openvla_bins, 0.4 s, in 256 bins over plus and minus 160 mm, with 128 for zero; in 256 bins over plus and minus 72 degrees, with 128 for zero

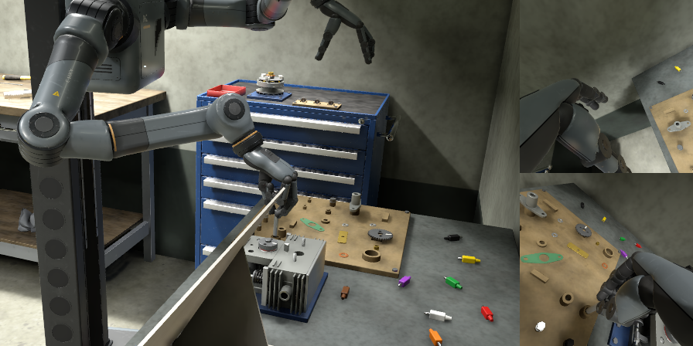R 34 74 1173, -4 95 32, 95 13 -28, 0, tips 17 39 123, 24 54 124, 6 55 125, -13 40 59. L 204 -283 1373, -4 95 32, -99 -7 7, 96, tips 17 13 122, 29 -106 123, 6 -107 125, -18 -107 121. Base. Camera 522, 4 -95 -32

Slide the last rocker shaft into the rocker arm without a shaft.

128 124 126 128 128 128 0 128 127 128 128 128 128 128 128 128 128 128 127 128 128 128 128 128 128 255 128 128 128 128 128 128 128 128 128 128 128 128 128 128 128
